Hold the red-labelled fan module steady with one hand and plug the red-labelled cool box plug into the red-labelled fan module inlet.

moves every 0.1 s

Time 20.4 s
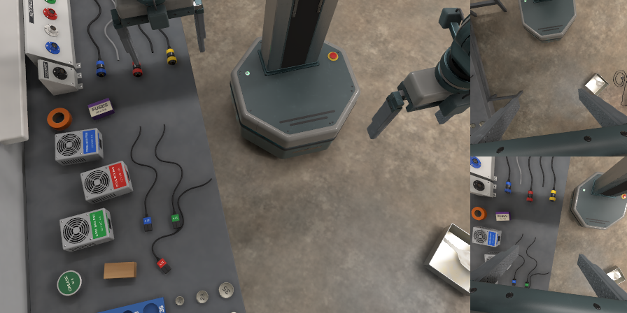C570 R463671369500600500597500523128e413605438 L580667326500600500597500523128e649614373

R501499501 L501499501
hold
R500500501
R498501499500501499500e496509498
R495504498499503498500e494516497
R493506495499504497500e491524495
R492509494500504497500e489529493
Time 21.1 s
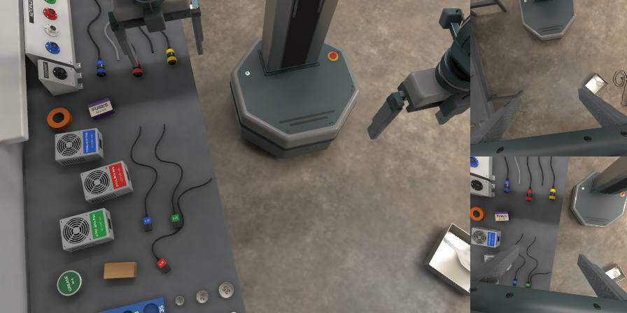C570 R461673368502600500598498520128e411609438 L580667326500600500597500523128e649614373

R492512491500504497500e488536489
R492514489500505497500e489540485
R493516486500505497500e489545482
R495518483501505496500e491547477 L501499502
R498519481501504497500e493548473
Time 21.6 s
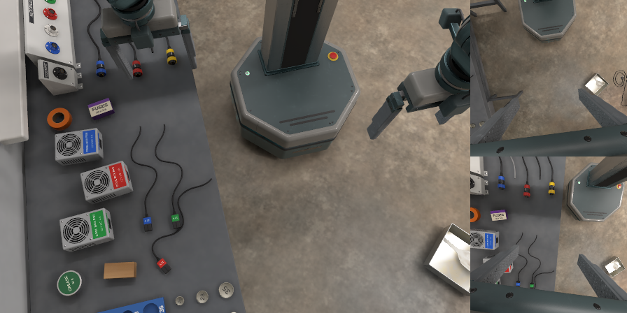C570 R458679363508600500599493514128e407625433 L580667326500600500597500523128e649614373

R502520478502504497500e496547468
R505519475e500546462
R508517473502502499500e503543457
R511515472502501501500
R514511471
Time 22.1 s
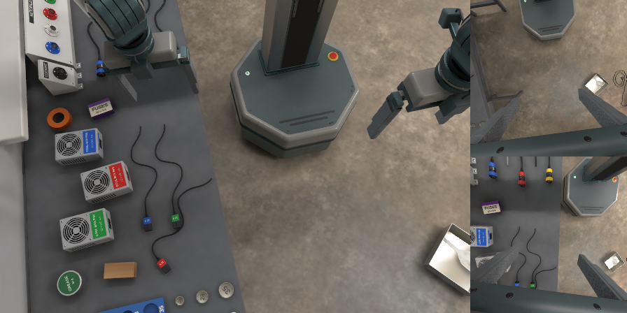C570 R460687353511599502599489510128e407643419 L580667326500600500597500523128e649614373

R516509471501500503500e514527451
R517505471501500504500e516521452 Le498500500
R518502472501499505500e517516454
R517499474500499505500e518509457
R517496476500499505500e518507461
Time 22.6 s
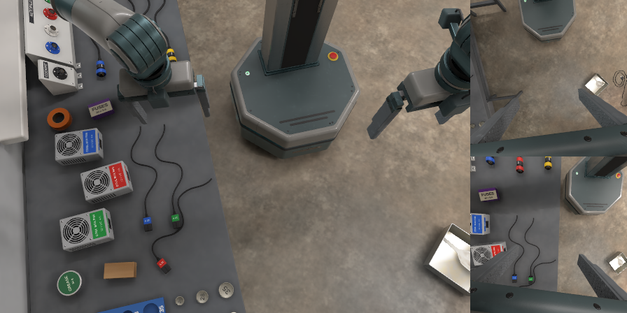C570 R466689341506600504599493510128e413651401 L580667326500600500597500523128e649613373

R515495481500499505500e516503467
R512495485499499504500e514502474
R509495489499499504500e510499481
R506496492
R504497496
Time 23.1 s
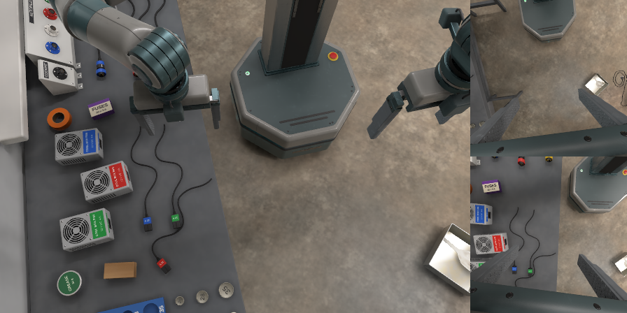C570 R471688334500600504599499511128e418651391 L580667326500600500597500523128e649613373

hold
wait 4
R501498502
R502497503
hold
hold
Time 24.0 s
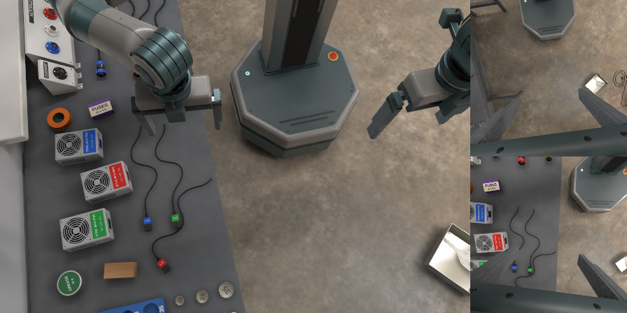C570 R471687334500600504599499511128e419651390 L580667326500600500597500523128e649613373

hold
R500499501500501500460 L500499501500499500460
R500501498500504500460 L498500500499496501460
R499504493500509501460 L494502498497492502460
R498509484500517501500 L487506495495484504460
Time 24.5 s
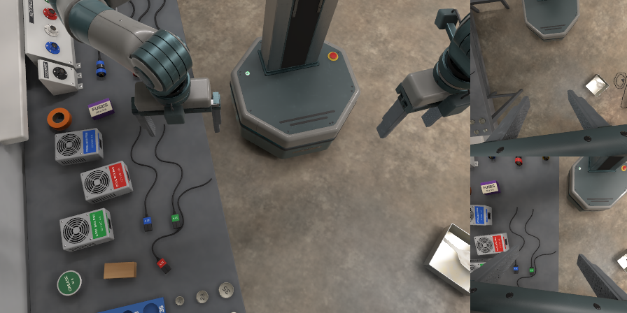C570 R471688332500600504600500505110e419651390 L579668325499600499596501528068e649613373

R496513476499525501460 L481510492492475505460
R495517469499532501460 L475513490491468508483
R493519465499537502460 L471515489490464510500
R493520463499539502482 L470515488490462512500
R493520462499540502500 L470515487491461513500
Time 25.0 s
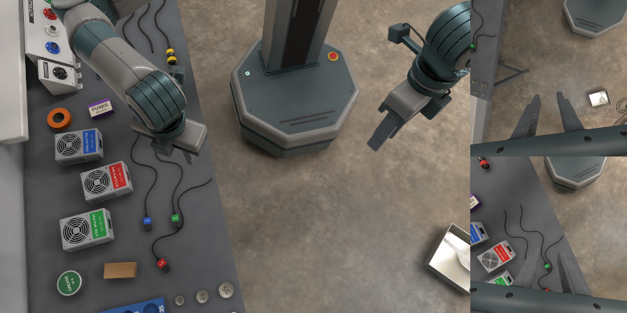C570 R468696319500600504591501459038e423654384 L568674320492598484572517567036e648614373

R493521462498540502500 L469514487492461515500
R493521462498540502500 L469514487493462517500
R493521462498540502500 L469514488493463518500
R493520462498541502500 L469514488493463519500
R493521462498541501500 L469514488494463521500
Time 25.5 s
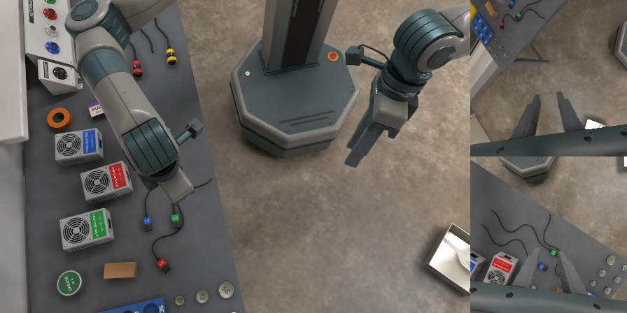C570 R465705303500600503555503416038e429658376 L555680314483593467522536590036e645617371

R493521462498541501500 L469514487495464522500
R493521462498540501500 L469514487496465524500
R494521462498540502500 L469513488497465524500
R493520462498540502500 L469513488497466526500
R493520462498540501500 L469513488498467527500
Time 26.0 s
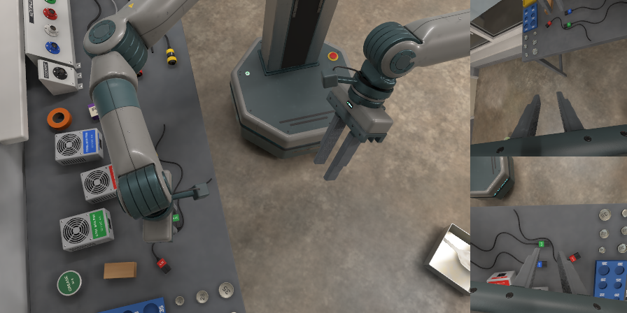C570 R462714287500600502501502400038e438662367 L542686309474583451464539585036e641624369

R493520462498541501500 L469513488498468528500
R493521461498541501500 L469513488499469529500
R493521462499541501500 L469513488499470530500
R493520462498540501500 L470512488500471530500
R494517466498536502500 L473511490500475529500
